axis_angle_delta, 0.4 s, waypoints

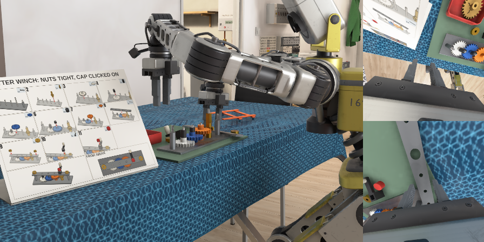R 444 -162 36, 3 13 -99, -46 -88 -13, 46. L 441 257 181, 0 0 -100, -22 -98 0, 32. Base. Camera -129 1415 367, 40 -90 -19, -92 -40 0

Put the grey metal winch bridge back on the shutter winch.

right position: 0.1 0.1 -1.0; rotation: 0.47 -0.73 -0.50 0.1
left position: 0.0 0.0 0.0
